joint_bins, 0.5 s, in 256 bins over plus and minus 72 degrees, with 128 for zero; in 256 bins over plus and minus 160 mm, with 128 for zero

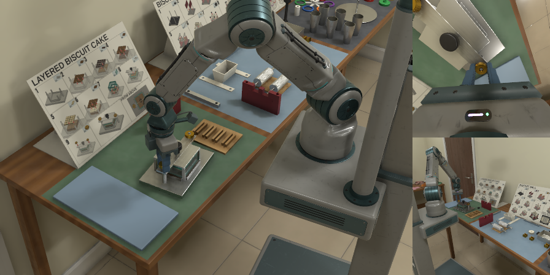R joints -52 39 -30 116 34 34 128, 460 216 886, 0 0 -100, -77 63 0, 26. Torso joints 555. Base. Camera -145 1244 1982, 32 -70 -64, -91 -42 1

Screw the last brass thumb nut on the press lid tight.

128 128 128 128 128 128 128 86 128 128 128 128
